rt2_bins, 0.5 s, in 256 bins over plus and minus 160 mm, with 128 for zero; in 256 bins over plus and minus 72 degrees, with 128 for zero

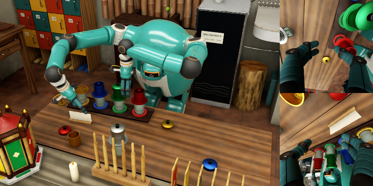R 563 -169 901, -37 17 -91, -42 -91 0, 76, tips 0 -47 145, 12 45 146, -12 46 146. L 416 13 957, 0 -1 -100, -95 -30 0, 38, tips 0 28 146, 12 -27 146, -12 -27 147. Base. Camera 1443 648 1723, -74 -41 -54, -47 88 -2

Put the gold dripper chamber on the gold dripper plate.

0 196 149 102 116 103 125 100 128 128 128 128 128 128 128 128 128 146 197 77 128 128 161 178 128 128 128 128 128 128 128 128 128 128 128 128
